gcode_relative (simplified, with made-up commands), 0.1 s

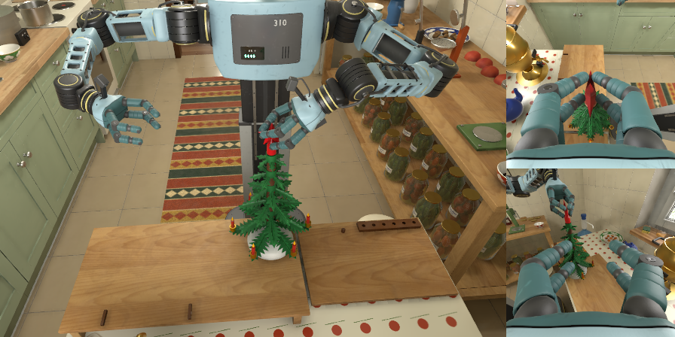R 419 -292 479, 42 89 -21, 91 -42 0, 50, tips 19 -33 131, 19 33 131, -19 33 131, -19 -33 131. L 449 -3 468, 7 -81 -58, -100 -8 -1, 3, tips 19 9 130, 19 -10 131, -19 -15 131, -19 16 131. Base. Camera 1088 -27 948, -74 -2 -67, 0 100 -2

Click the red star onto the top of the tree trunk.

T2 G91 G1 X0.0 Y0.0 Z0.0 A0.0 B0.0 C0.0 S42.7
T2 M100 (thumb) -1.0 15.8 -0.1
T2 M100 (index) 0.0 -14.9 -1.2
T2 M100 (middle) 0.0 -13.7 -1.1
T2 M100 (ring) 0.0 14.9 -1.1
